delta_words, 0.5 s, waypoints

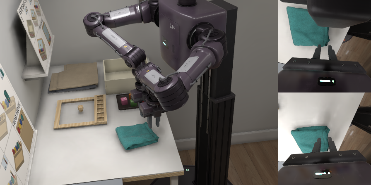R -21 1007 1462, 4 99 -10, 94 0 35, 24. L 14 1006 1368, -3 99 10, 94 0 35, 24. Base. Camera 1096, -3 52 85, 100 5 0

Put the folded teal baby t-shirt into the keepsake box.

R right 1 down 12 tipleft 1 open 11 L right 2 down 12 away 1 tipnear 1 tipleft 1 open 12 B500500500
